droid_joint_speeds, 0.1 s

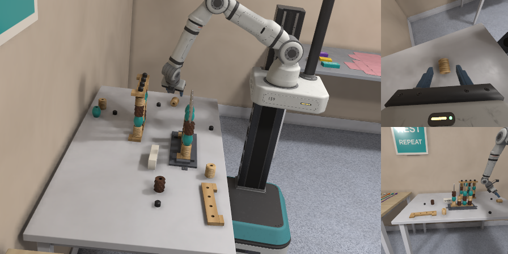R joints 82 58 102 -58 50 -21, -15 -499 88, -67 7 -74, 16 99 -5, 57. Torso joints 602. Base. Camera 1951 -324 916, -89 -3 -46, -10 99 12

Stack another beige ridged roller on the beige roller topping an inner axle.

[-0.04, 0.11, -0.05, -0.20, 0.17, -0.08, 0.48, 0.000, 0.000, 0.000, 0.00]
